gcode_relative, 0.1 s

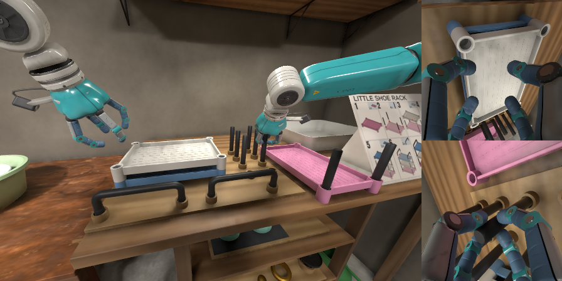R 535 -382 118, 53 -34 -77, -11 88 -46, 19, tips 0 -15 124, 17 0 124, 0 17 124, -16 0 124. L 553 72 180, 43 -26 -87, 76 62 18, 50, tips 0 32 123, 32 0 123, 0 -32 123, -32 0 123. Base. Head -21 20. Camera 164 -33 278, 88 -34 -34, -36 -93 0

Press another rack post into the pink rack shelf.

T1 G91 G1 X0.0 Y0.0 Z0.0 A0.0 B0.0 C0.0 S17.3
T1 M100 (thumb) 0.0 1.0 -0.7
T1 M100 (middle) 0.0 -3.3 -1.2
T2 G91 G1 X0.0 Y0.0 Z0.0 A0.0 B0.0 C0.0 S50.5
